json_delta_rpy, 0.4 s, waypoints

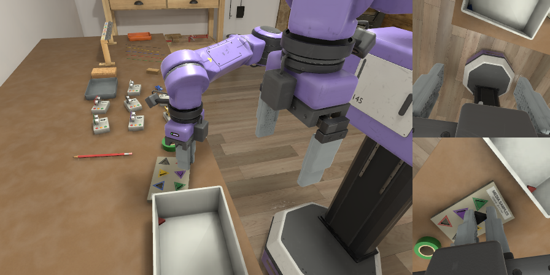R 646 -42 119, 2 1 -100, 67 74 2, 15. L 562 168 299, 0 0 -100, 0 -100 0, 94. Camera 763 374 520, -29 -74 -61, -94 35 2

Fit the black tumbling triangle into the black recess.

{"right": {"position": {"x": 20.6, "y": -79.7, "z": -46.9}, "rotation": {"roll": -0.4, "pitch": 0.7, "yaw": -27.6}, "grip": 0.11}, "left": {"position": {"x": 0.0, "y": 0.3, "z": 0.0}}}
